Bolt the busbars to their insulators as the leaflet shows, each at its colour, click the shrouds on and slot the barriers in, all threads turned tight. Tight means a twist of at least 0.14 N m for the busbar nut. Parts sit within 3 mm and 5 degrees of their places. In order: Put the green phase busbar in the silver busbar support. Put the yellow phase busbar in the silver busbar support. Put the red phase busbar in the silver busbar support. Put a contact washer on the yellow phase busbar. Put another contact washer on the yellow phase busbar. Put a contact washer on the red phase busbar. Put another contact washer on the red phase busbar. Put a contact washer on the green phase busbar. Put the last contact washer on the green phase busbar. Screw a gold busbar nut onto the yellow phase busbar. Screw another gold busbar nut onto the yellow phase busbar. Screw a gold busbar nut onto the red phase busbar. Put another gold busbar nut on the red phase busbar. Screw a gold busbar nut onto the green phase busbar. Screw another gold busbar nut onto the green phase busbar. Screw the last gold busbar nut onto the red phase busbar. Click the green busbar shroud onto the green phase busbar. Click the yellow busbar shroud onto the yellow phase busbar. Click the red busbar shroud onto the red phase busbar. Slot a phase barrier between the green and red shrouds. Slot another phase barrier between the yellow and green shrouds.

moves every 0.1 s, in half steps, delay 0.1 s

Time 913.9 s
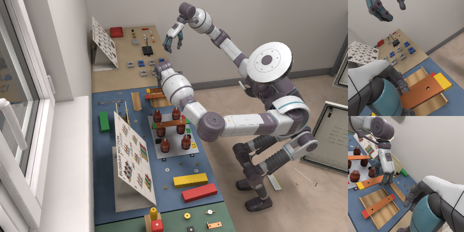C541 R506737691500600500420500439052t521522653i530594655m506594654e593755763 L490776630499600501522501402034t521471653i531417655m506416654e550745512

L523488390e539506412
L520488391e541506416
L523498390e542516418
L522496392e548510419
L520496391e551510423
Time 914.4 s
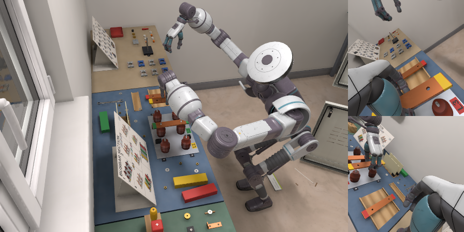C541 R506737691500600500420500439052t521522653i530594655m506594654e593755763 L496775601499600500522501402034t521471653i531417655m506416654e561746488

L523492390e554510426
L523494390e554516431
L522494392e556512434
L522498392e556512439
L522494392e560512441
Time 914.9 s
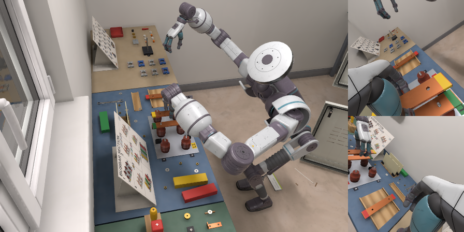C541 R506737691500600500420500439052t521522653i530594655m506594654e594755763 L501775571499600500522501402034t521471653i531417655m506416654e576751467

L520494391e560512445
R502498501 L522494392e560508450
L520506400e557512455
L517524414e551518461
L512534441e536520474
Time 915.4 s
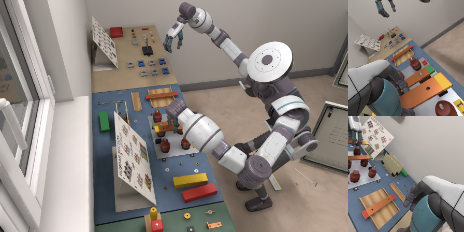C541 R506737691500600500420500439052t521522653i530594655m506594654e593755763 L507776542499600501522501402034t521471653i531417655m506416654e593754452

L505532473e518516487
L499520497e504508497
L500510504e500504500
L501500503
hold
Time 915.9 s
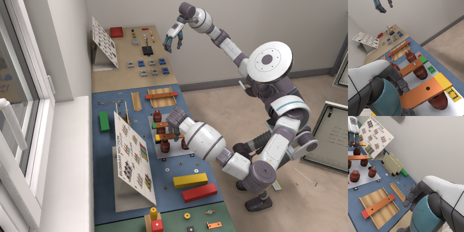C541 R506737691500600500420500439052t521522653i530594655m506594654e594755763 L508783537499600500522500402034t521471653i531417655m506416654e598759448

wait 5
L502494501
hold
L502494501
hold
hold
L502496501501500498500
L504500505502498496500
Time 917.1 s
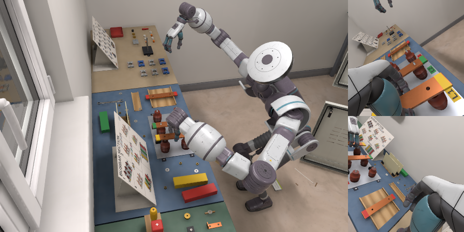C541 R506737691500600500420500439052t521522653i530594655m506594654e594755763 L508783537499600500522500402034t521471653i531417655m506416654e598759448

L505502507
L504504506501498498500
L502504505
L501504503
L500504500t504468490m500510497
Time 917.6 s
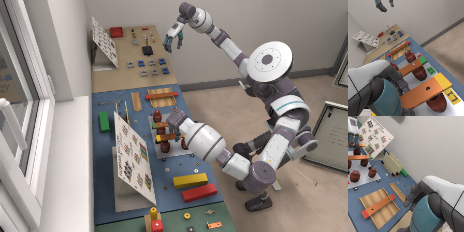C541 R506737691500600500420500439052t521522653i530594655m506594654e594755763 L508785538501600501523501403034t521471653i531417655m506416654e598760448

L500506500
L502506501
L502504501
L502504501
L500504500
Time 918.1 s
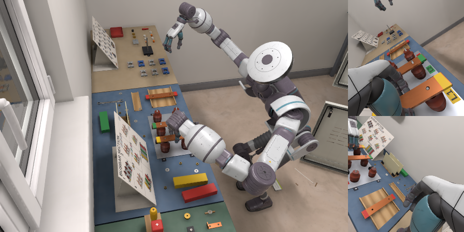C541 R506737691500600500420500439052t521522653i530594655m506594654e593755763 L508788538501600501523501403034t522471653i531417655m506416655e598761448

L500504500
L502504501
L502506501
L500504500e504498497
Le500492500
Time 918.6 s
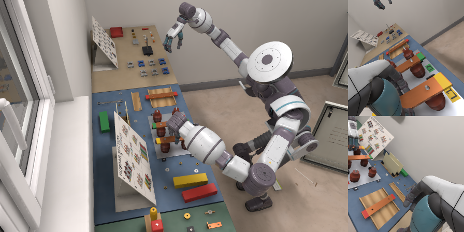C541 R506737691500600500420500439052t521522653i530594655m506594654e593755763 L508790538501600501523501403034t522471653i531417655m506416655e598762448

hold
hold
L500496500
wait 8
L500500500t502482496i499512497m500506498
Lt500498500i500501500m500501500
Lt500501500i500499500m500499500
hold
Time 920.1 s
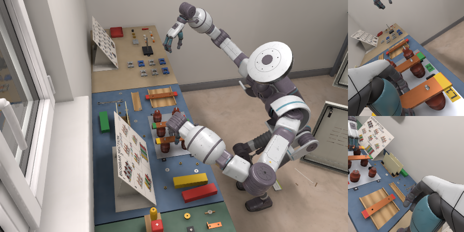C541 R506737691500600500420500439052t521522653i530594655m506594654e593755763 L508790538501600501523501403037t521472653i530416655m506415655e598761448

Lt500500499i500499500m500499500
Lm500499500
Lt500504500i500496500m500495500
Lt500507500i500491499m500492499
hold
Lt500502500i499495500m500496500
hold
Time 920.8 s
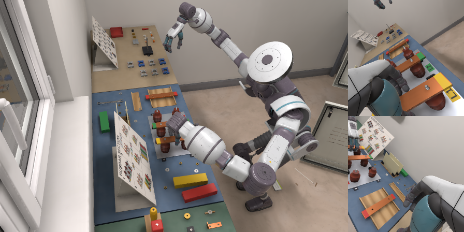C541 R506737691500600500420500439052t521522653i530594655m506594654e593755763 L508790538501600501523501403052t521479653i531407654m506407654e598761448

hold
L502496501
L502492501
L500484500
L500476500
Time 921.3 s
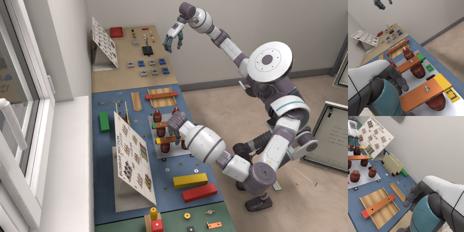C541 R506737691500600500420500439052t521522653i530594655m506594654e593755763 L508789538501600501523501403053t521479653i530405655m506406654e598761448

L500466504
L498456517
L492456541e471472521
L487468574e456470533
L482484596e444480543
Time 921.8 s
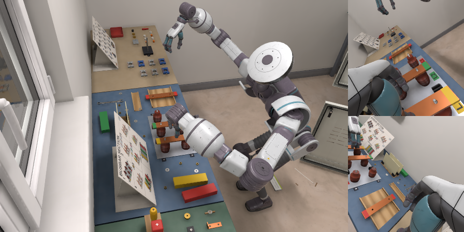C541 R506737691500600500420500439052t521522653i530594655m506594654e593755763 L507779544501600501523501403053t521479653i530405655m506406654e595757451

L479494606e438486551
L479500606e439488554
L479500606499500502500e438488558
L481502607e443490558
L481500607e446484562
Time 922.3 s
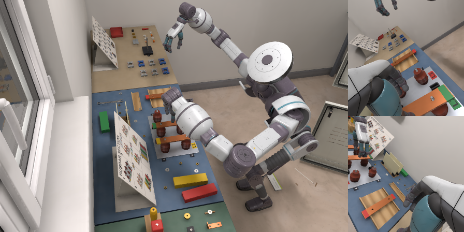C541 R506737691500600500420500439052t521522653i530594655m506594654e593755763 L502778573502600500523500403053t521479653i530405655m506406654e578752465

L479500606e446486566
L479500606501502503500e449488568
L479502606e448490575
L482500605e452490576
L480506604e456492576
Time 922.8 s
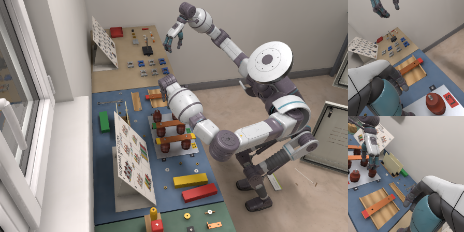C541 R506737691500600500420500439052t521522653i530594655m506594654e593755763 L497778602501600500522500402053t521479653i530405655m506406654e563748484

L479508606e459490580
L480518604e460500583
L482528601501500503500e463508580
L481538598e469510578
L480546595e473512578
